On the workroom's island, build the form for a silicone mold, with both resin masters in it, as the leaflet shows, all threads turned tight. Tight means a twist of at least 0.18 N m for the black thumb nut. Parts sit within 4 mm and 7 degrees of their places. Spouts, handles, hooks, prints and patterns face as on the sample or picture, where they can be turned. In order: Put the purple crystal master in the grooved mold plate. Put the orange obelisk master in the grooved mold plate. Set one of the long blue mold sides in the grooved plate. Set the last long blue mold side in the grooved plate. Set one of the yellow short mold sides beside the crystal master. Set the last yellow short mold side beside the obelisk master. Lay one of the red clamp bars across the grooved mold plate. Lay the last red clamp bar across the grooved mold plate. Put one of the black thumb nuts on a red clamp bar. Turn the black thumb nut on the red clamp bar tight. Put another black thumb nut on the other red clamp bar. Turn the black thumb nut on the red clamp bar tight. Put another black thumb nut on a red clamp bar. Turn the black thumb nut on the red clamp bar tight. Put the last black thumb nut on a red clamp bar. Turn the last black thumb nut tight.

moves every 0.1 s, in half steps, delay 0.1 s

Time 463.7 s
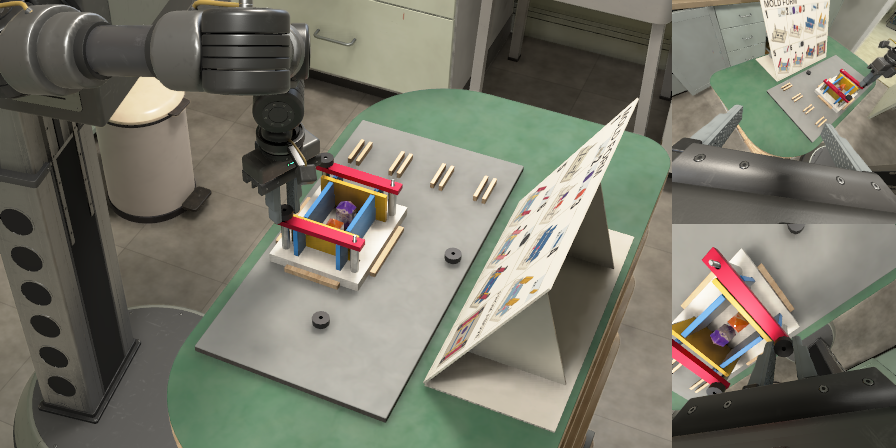C543 R480793563500600500417500444024e474686515 L544745676522559422404500472110e481727761

R500500500500620500500e500500500
R500500500500620500500
R500500500500620500500
R500500500500618500500
R500500500500620500500e502504500
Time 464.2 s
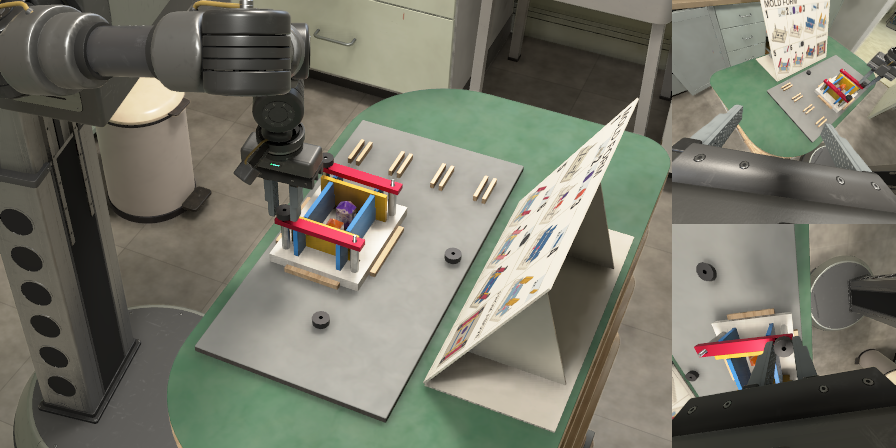C543 R480793563500600500410500543024e474686515 L545745676522559422404500472110e481727761

R500500500500616500500
R500500500500592500500
R500500500500564500510
R500500500500532500500
R500500500500512500500
